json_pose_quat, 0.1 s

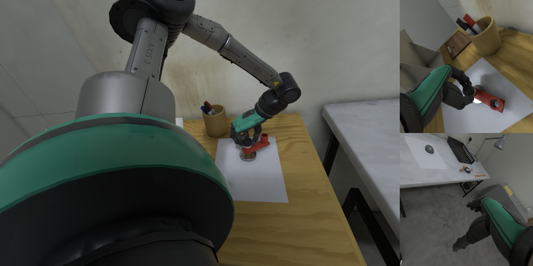R 409 -331 265, 0 0 -100, 100 0 0, 96, tips 15 -12 123, 21 106 124, 4 106 125, -13 107 122, -28 104 102. L 382 490 49, -1 1 -100, 75 -67 -1, 21, tips 15 -24 124, 24 -60 125, 7 -60 126, -10 -42 56, -22 -42 51. Base. Head 67 32. Camera 128 82 462, 21 78 -59, 90 -39 -20
{"right": {"position": [0.409, -0.331, 0.265], "rotation": [0.000, -0.707, -0.707, 0.000], "gripper": 0.096, "thumb": [0.015, -0.012, 0.123], "index": [0.021, 0.106, 0.124], "middle": [0.004, 0.106, 0.125], "ring": [-0.013, 0.107, 0.122], "little": [-0.028, 0.104, 0.102]}, "left": {"position": [0.382, 0.490, 0.049], "rotation": [0.006, -0.913, -0.409, 0.004], "gripper": 0.021, "thumb": [0.015, -0.024, 0.124], "index": [0.024, -0.060, 0.125], "middle": [0.007, -0.060, 0.126], "ring": [-0.010, -0.042, 0.056], "little": [-0.022, -0.042, 0.051]}, "base": [0.000, 0.000, 0.000], "head": [1.175, 0.559]}

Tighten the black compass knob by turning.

{"left": {"position": [0.385, 0.488, 0.046], "rotation": [0.001, -0.913, -0.408, 0.001], "gripper": 0.006, "thumb": [0.017, -0.052, 0.115], "index": [0.021, -0.047, 0.120], "middle": [0.005, -0.045, 0.119], "ring": [-0.010, -0.042, 0.057], "little": [-0.021, -0.041, 0.051]}}
